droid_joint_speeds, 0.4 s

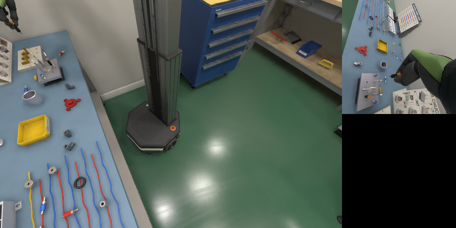R joints -45 115 138 -34 73, 396 -269 1133, 20 -22 -95, 75 66 1, 0, tips 15 35 124, 16 56 125, 7 45 63, -10 43 56. Torso joints 905. Base. Camera 388 582 1417, -40 -37 -83, -71 71 2

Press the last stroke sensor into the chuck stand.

[0.00, -0.01, 0.00, 0.00, -0.01, 1.00, 0.000, 0.000, 0.000, 0.000, 0.000, 0.000, 0.000, 0.000, 0.000, 0.000, 0.000, 0.000, -0.019, 0.000, 0.000, 0.000]
